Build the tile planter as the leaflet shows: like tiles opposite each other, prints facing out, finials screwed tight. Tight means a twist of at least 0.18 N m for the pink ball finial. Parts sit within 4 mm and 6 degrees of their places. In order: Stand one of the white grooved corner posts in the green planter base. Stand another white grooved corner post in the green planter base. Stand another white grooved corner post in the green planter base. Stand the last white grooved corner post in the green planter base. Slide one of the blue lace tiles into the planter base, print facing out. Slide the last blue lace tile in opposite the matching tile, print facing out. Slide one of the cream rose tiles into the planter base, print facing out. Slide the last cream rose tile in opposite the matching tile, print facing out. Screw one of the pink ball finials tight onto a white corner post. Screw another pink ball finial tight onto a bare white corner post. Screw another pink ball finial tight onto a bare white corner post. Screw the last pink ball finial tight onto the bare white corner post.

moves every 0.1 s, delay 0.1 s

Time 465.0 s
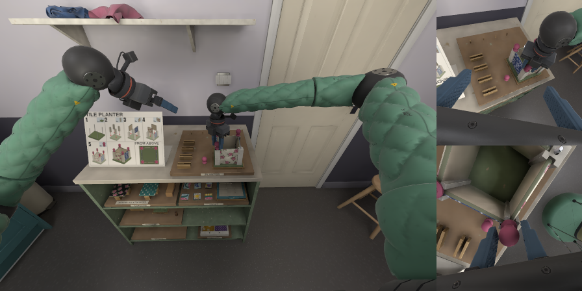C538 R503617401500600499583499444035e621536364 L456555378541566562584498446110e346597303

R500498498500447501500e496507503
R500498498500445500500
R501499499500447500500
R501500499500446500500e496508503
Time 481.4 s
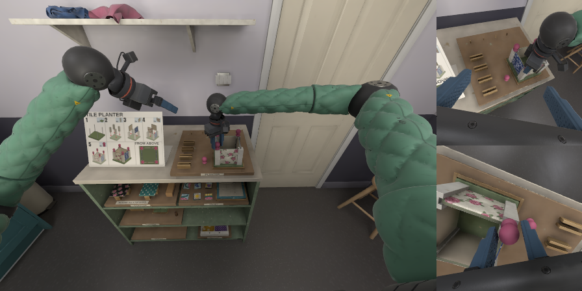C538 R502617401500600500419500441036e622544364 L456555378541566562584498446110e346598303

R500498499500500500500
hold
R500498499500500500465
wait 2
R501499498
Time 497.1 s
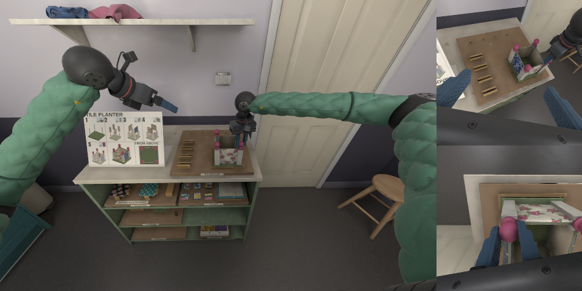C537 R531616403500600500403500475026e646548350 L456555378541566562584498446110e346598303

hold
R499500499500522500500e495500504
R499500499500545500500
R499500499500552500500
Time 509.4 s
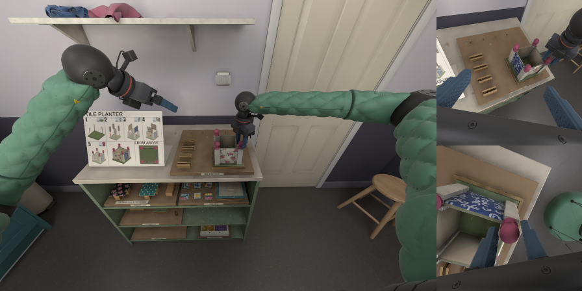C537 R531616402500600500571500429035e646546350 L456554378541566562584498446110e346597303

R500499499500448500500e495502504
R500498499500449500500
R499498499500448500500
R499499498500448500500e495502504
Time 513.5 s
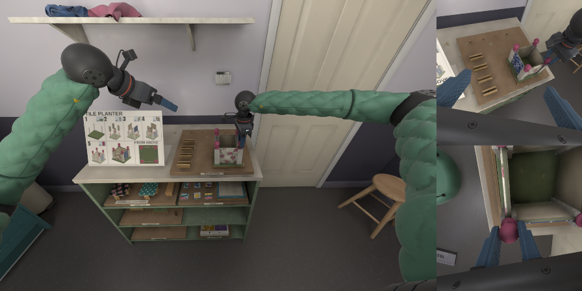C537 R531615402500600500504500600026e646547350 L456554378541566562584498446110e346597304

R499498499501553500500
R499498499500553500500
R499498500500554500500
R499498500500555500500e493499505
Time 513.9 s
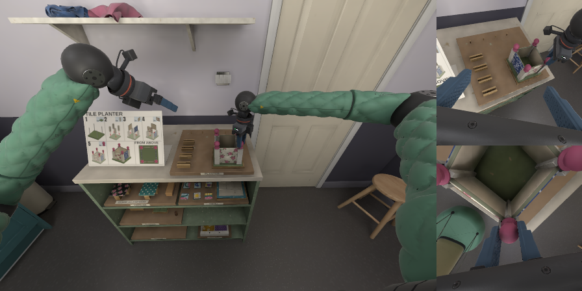C537 R531615402500600500576500565026e646547350 L456554378541566562584498446110e346597303

R499498500500554500500
R499498500501553500500
R499498499501554500500e495501504
R499498499500553500500
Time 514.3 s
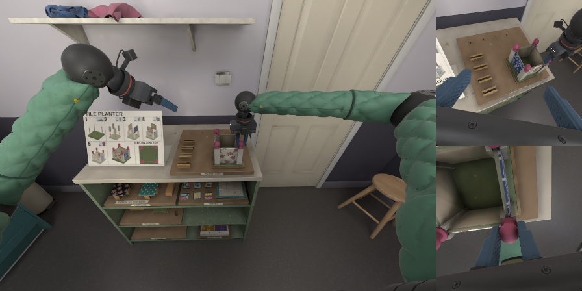C537 R531616402500600500598500479026e646546350 L456554378541566562584498446110e346597303

R499498499500553500500
R499498499500554500500e495501504
R499498499500553500500
R499498499500554500500e495500504
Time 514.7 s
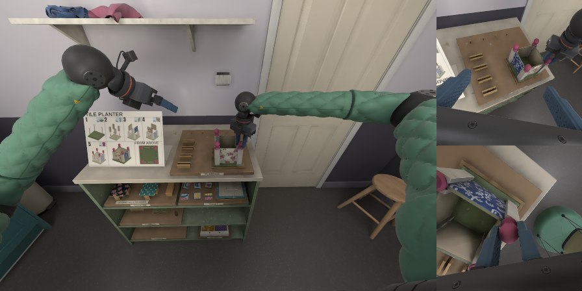C537 R531616402500600500560500420026e646546350 L456555378541566562584498446110e346597303

R499498499500552500500
R499498499500533500500
R499498499500512500500
R499498499500502500500
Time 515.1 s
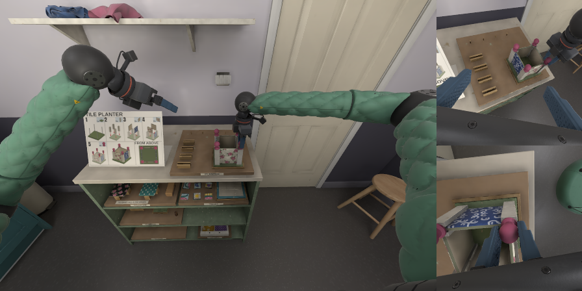C537 R531616402500600500514500401026e646546350 L456555378541566562584498446110e346597303

hold
R499498499500500500510
hold
hold
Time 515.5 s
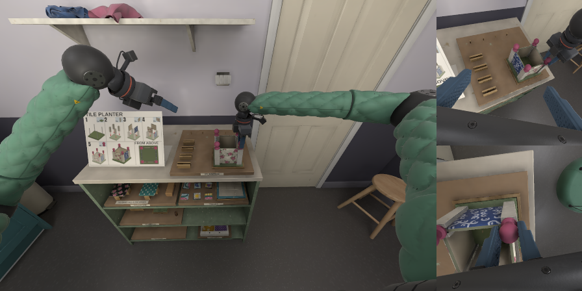C537 R531616402500600500514500401036e645546350 L456555378541566562584498446110e346597303

hold
R500498498500499500500
R500498498500493500500
R500499498500484500500
R500499499500469500500e495501504
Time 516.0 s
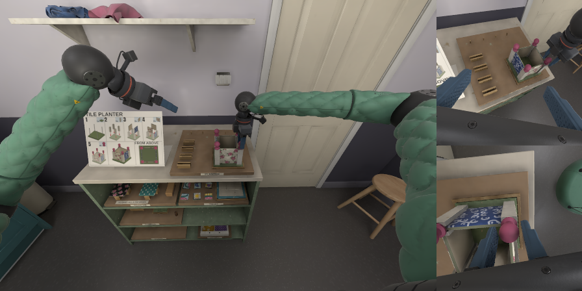C537 R531616402500600500522500402036e646546350 L456555378541566562584498446110e346597303

R500498499501456500500
R499498499501450500500
R499499498500449500500e493502505
R499498499500448500500
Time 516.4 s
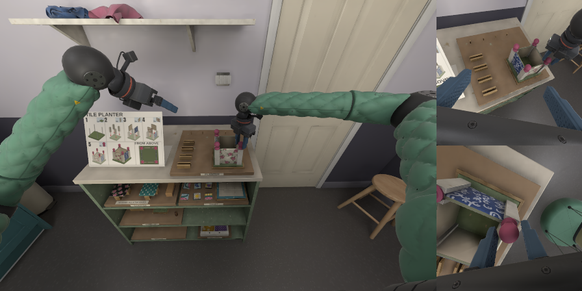C537 R531616402500600500578500437036e646547350 L456555378541566562584498446110e346598303

R500498499500447500500
R500499499500447500500e495503504
R500498499501448500500
R499497498501448500500
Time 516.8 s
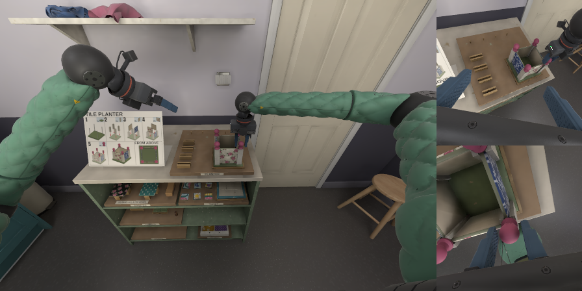C537 R531616402500600500599500512036e646546349 L456554378541566562584498446110e346597303

R499498498500449500500e495501504
R499499499500448500500
R500498499500447500500
R500499499500447499500e496503504
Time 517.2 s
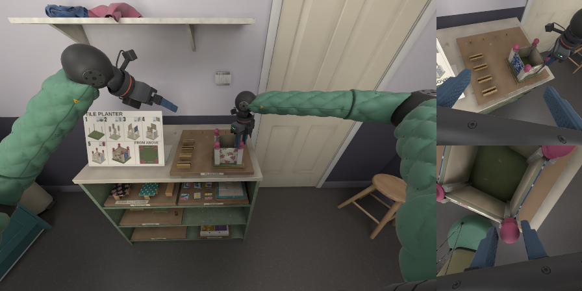C537 R531616402500600500561500579036e646547350 L456554378541566562584498446110e346597303

R500498499501449500500
R499498499500447500500
R499499498500447500500e495502504
R499499499500447500500
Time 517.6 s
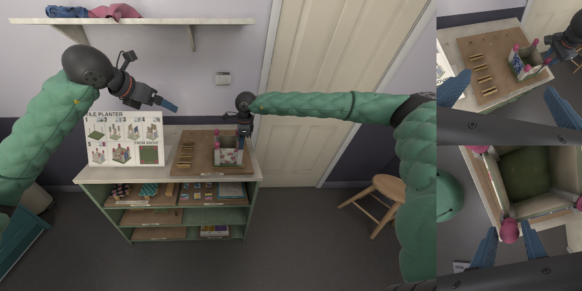C537 R531616402500600500475500597036e646547350 L456554378541566562584498446110e346597303

R500498499500448500500
R500498499500448500500e495502504
R500499498501449500500
R499498498501448500500
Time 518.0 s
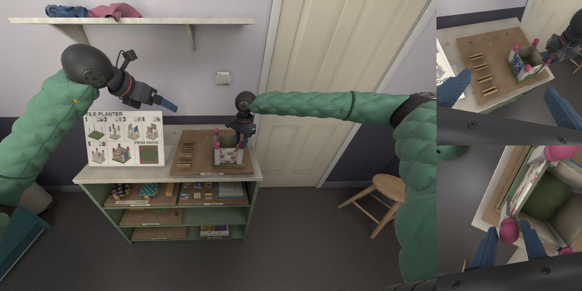C537 R531616402500600500414499551036e646548349 L456554378541566562584498446110e346597303

R499498499500447499500e494502505
R500498499500448499500
R500499499500450500500
R500499499500467500500e495503504
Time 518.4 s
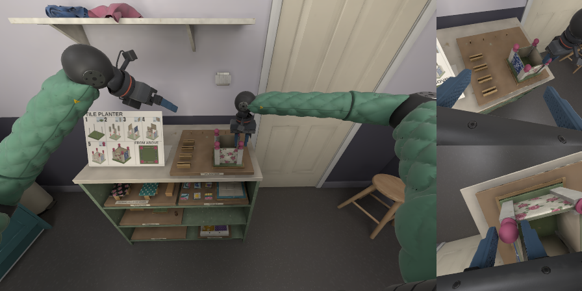C537 R531616402500600500401500484036e646548349 L456554378541566562584498446110e346597303

R499498499500488500500
hold
hold
R500499499500500500464
hold
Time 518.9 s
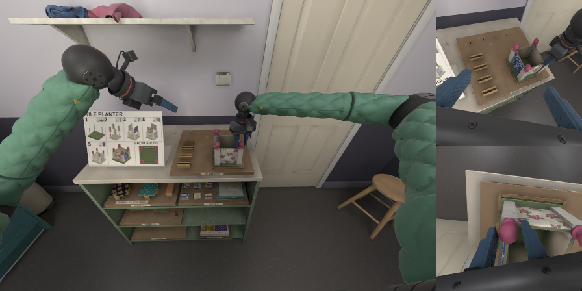C537 R531616402500600500407500464036e646548350 L456555378541566562584498446110e346597303

hold
R499498498
R499498498500503500500
R499498498500521500500
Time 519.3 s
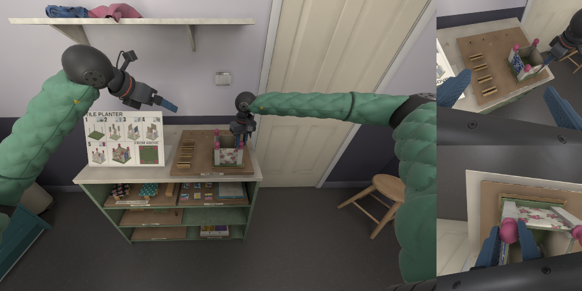C537 R531616402500600500406500465026e646548349 L456555378541566562584498446110e346597303

R499498498500542500500e495501504
R499498498500552500500
R499498498500552500500e495501504
R499498498500554500500
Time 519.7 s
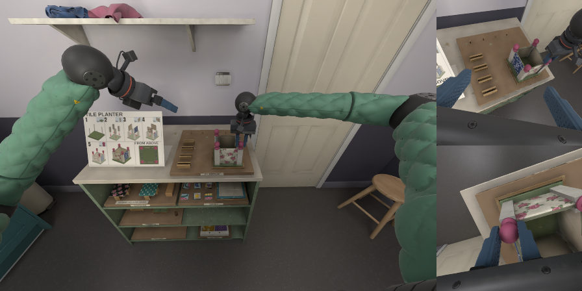C538 R531616402500600500404500527026e646548349 L456555378541566562584498446110e346597303

R499498498500553500500e495501504
R499498499500553500500
R499498499500553500500e495499504
R499498499500554500500
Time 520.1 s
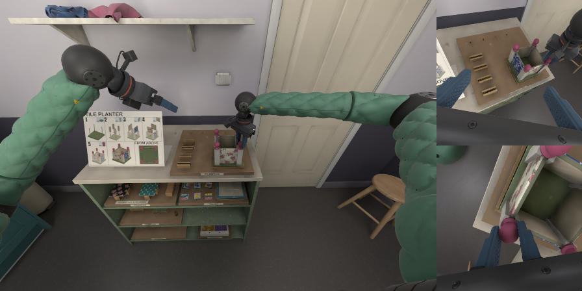C537 R531616402500600500462500592026e646547350 L456554378541566562584498446110e346597303

R499498499500555500500
R499498499500553500500e495500504
R499498499500554500500
R499498499500555500500
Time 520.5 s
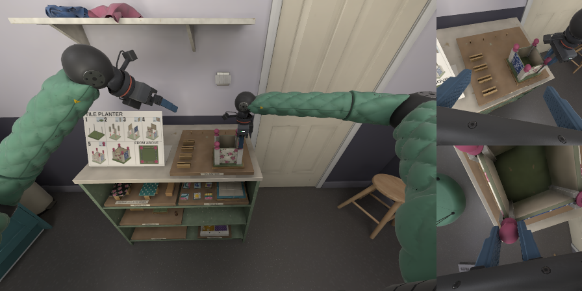C537 R531616402500600500533500594026e646547350 L456554378541566562584498446110e346597303

R499498499500553500500e495500504
R499498499500553501500
R499498499500553501500
R499497499500554500500e495500504
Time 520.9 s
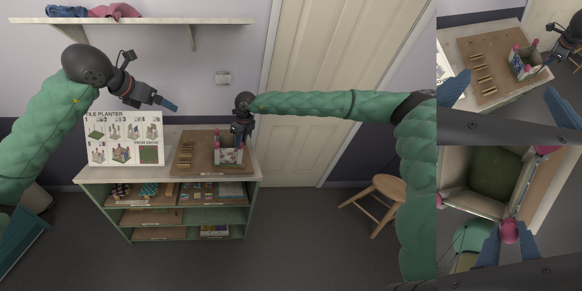C537 R531616402500600500592500540026e646546350 L456554378541566562584498446110e346597303

R499497499500552500500
R499497499500539500500
R499497499500523500500
R499497499500514500500
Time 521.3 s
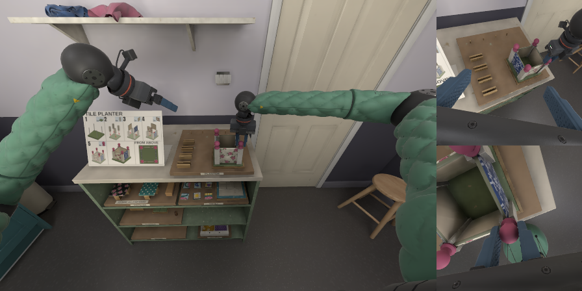C537 R531616402500600500597500475026e646546350 L456554378541566562584498446110e346597303

R499497499500513500500
R499497499500513500500
R499497499500513500500
R499497499500514500500e495499504
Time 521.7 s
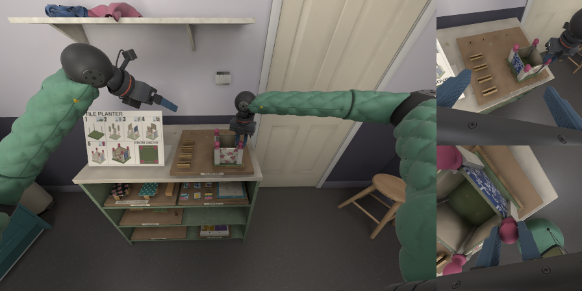C537 R531616402500600500590500456026e646546350 L456554378541566562584498446110e346597303

R499497499501514500500
R499497499501513500500
R499497499500513500500
R499497499500510500500
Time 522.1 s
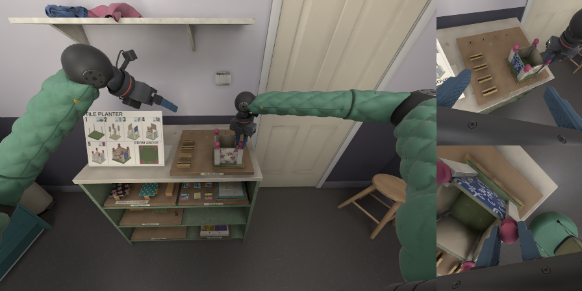C537 R531616402500600500579500439026e646546350 L456554378541566562584498446110e346597303

R499497499500507500500
R499497498500505500500
R499498498500505500500
R499498499500505500500
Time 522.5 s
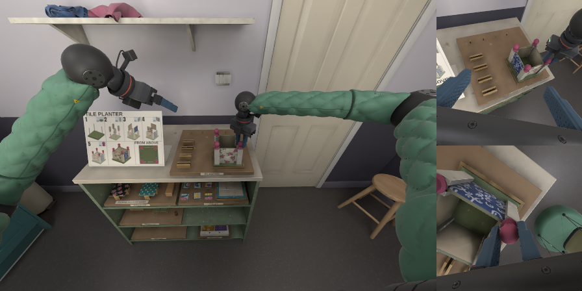C538 R531616402500600500573500431026e646546350 L456554378541566562584498446110e346597303

R499498499500505500500
R499498499500505500500
R499498499500505500500
R499498499500498500500
